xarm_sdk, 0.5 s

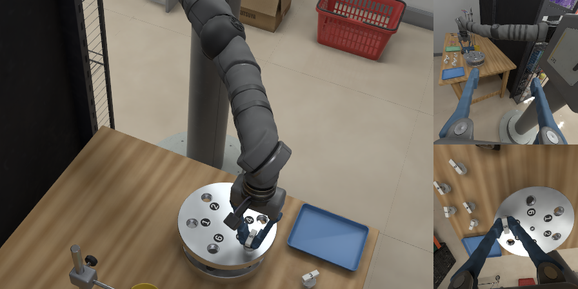R 690 -505 132, 4 -1 -100, -91 -41 -3, 10. L 355 126 389, -11 -95 -28, -99 11 -1, 124. Camera 1102 -1046 1145, -48 48 -74, 66 75 6
right.set_servo_cartesian([690.0, -505.3, 132.4, -178.5, -1.6, -65.6])
right.set_gripper_position(70)
left.set_servo_cartesian([355.4, 126.0, 388.5, -178.2, -73.6, -98.2])
left.set_gripper_position(850)

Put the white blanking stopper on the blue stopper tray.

right.set_servo_cartesian([689.6, -504.9, 141.0, -179.3, -2.0, -41.1])
right.set_gripper_position(3)
left.set_servo_cartesian([354.9, 126.0, 388.7, -178.1, -73.6, -98.3])
